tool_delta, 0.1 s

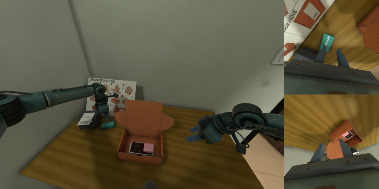R 221 379 266, -41 86 31, -64 -4 -76, 51. L -225 450 452, 4 100 5, 34 3 -94, 34. Base. Head 4 32. Camera 568, 0 53 85, 100 0 0

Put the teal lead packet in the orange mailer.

R445490495483479481490 L482478552496494518540 B500500500 E500500
